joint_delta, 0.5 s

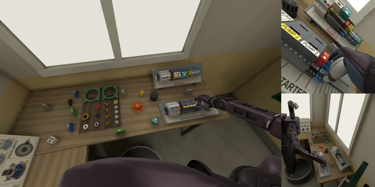R joints 58 67 -98 80 87 -14 -2, 483 -362 46, 0 3 -100, 96 27 1, 30, tips 13 9 105, 12 67 105, 6 37 53, -8 35 47, -18 35 43. Torso joints 717. Base. Camera 118 4 667, 56 5 -83, 8 -100 0

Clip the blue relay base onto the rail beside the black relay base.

R476480507465554513443485t500516498i501485498m500500500r500500500l500500500 T499 B500500500
